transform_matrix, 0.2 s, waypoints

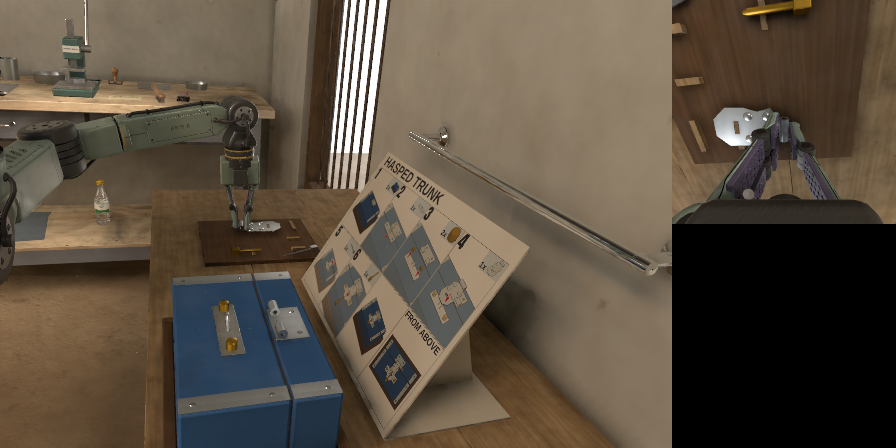R 630 467 834, 5 0 -100, -99 11 -5, 11. Base. Camera 463 -650 1298, 31 87 -38, 95 -30 10
matrix: -0.108 -0.993 0.050 0.630 -0.994 0.109 0.004 0.467 -0.009 -0.049 -0.999 0.834; gripper: 0.011
base: 0.000 0.000 0.000

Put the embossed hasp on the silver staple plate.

matrix: -0.073 -0.995 0.066 0.629 -0.997 0.075 0.017 0.458 -0.021 -0.064 -0.998 0.854; gripper: 0.000
